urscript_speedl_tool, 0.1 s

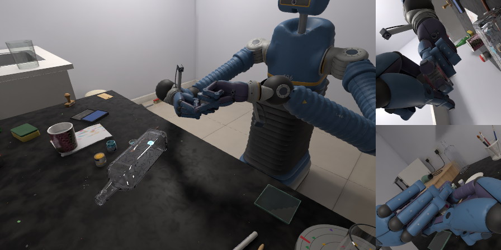R 72 271 566, 92 5 -39, -39 -4 -92, 0, tips 16 37 145, 16 64 140, 6 38 67, -9 35 58. L 28 248 515, -79 13 -59, 61 9 -79, 0, tips 16 -39 146, 16 -50 138, 6 -40 70, -9 -36 57. Camera 459, -1 50 86, 100 1 0

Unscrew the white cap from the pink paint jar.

speedl(in_tool([0.000, 0.001, 0.003, 0.00, 0.00, 0.00]), a=5) # right
rq_move(255) # right
set_thumb([0.000, 0.000, 0.000]) # right
set_index([0.000, 0.000, 0.000]) # right
set_middle([0.000, 0.000, 0.000]) # right
set_ring([0.000, 0.000, 0.000]) # right
speedl(in_tool([-0.002, 0.020, -0.008, -0.47, 0.05, -0.09]), a=5) # left
rq_move(255) # left
set_thumb([0.000, 0.000, 0.000]) # left
set_index([0.000, 0.000, 0.000]) # left
set_middle([0.000, 0.000, 0.000]) # left
set_ring([0.000, 0.000, 0.000]) # left
